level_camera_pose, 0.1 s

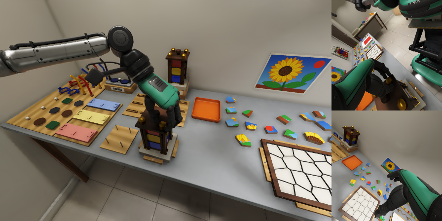R 410 43 188, 0 100 1, 16 -1 99, 96, tips 15 -12 123, 21 106 124, 4 106 125, -13 107 122, -28 104 102. L -15 282 251, 0 100 0, -88 0 47, 23, tips 16 -27 125, 24 -65 125, 6 -64 125, -10 -43 56, -22 -41 52. Base. Head 9 33. Camera 461, -2 68 73, 100 3 0
R602511297500600501516499599096t500500500i500500500m500500500r500500500l500500500 L496570313500600500412500547023t500500500i500500500m500500500r500500500l500500500 B500500500 E500500

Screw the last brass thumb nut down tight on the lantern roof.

L496571313500600500409500541022t499500500m500499500r500502507l501502506
